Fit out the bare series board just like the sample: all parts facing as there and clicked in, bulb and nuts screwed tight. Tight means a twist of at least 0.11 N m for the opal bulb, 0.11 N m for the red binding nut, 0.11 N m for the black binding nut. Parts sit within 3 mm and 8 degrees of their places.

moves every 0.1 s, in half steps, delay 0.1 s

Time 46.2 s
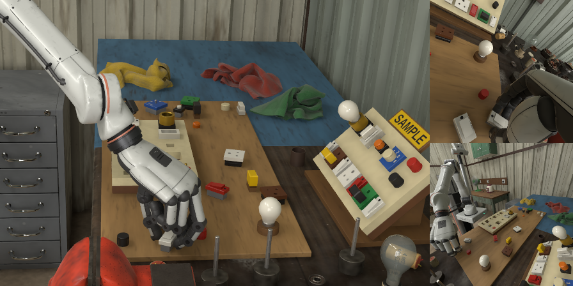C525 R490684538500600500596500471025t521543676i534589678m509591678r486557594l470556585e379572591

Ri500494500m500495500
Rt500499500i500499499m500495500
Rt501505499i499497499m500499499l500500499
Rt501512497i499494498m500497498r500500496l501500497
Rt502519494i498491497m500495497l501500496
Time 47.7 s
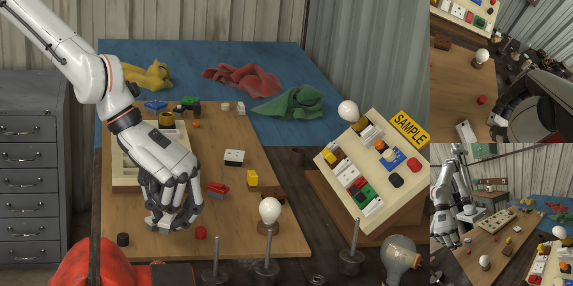C525 R489675542500600500594500465019t521546676i534585678m509586677r486558581l469559574e375570594

R478466568500524502500
R478472574500524502500
R476478580500524502500
R474480590500526502500
R470482596500528502500
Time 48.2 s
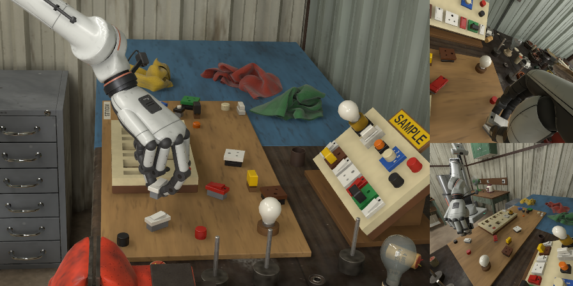C525 R483667561500600500583500444019t521546676i534585678m509586677r486560580l469559572e362567604

R470486598500528502500
R470490600502530502500
R470494602502530504500
R470498604502530504500
R470502602502530504500
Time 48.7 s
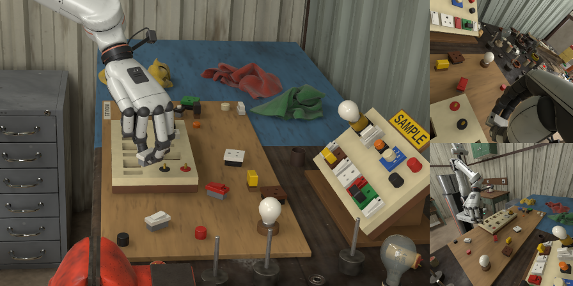C525 R475664588501600500564499423019t521546676i534585678m509586677r486560580l469559572e352566607

R470504602502530504500
R468506602502530504500
R468508600504530504500
R468512600504530504500
R466516598504530506500
